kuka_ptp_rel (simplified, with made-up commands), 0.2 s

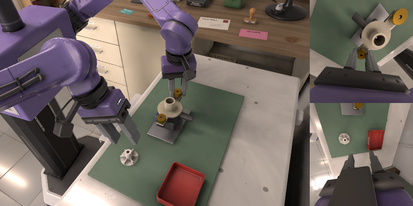R joints 134 53 67 110 73 97 111, 513 -206 167, 34 2 -94, 94 5 34, 46. L joints 127 8 52 70 108 94 -51, 566 46 99, 0 0 -100, -92 -39 0, 27. Torso joints 629. Camera 704 -459 582, -28 64 -71, 94 35 -5

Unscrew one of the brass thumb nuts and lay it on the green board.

R: PTP_REL {A1 -0.03, A2 -0.09, A3 0.01, A4 -0.06, A5 0.01, A6 0.00, A7 0.01}
L: PTP_REL {A1 0.94, A2 -0.72, A3 -1.73, A4 0.03, A5 2.32, A6 -0.98, A7 22.58}
L: GRIP(0.0)
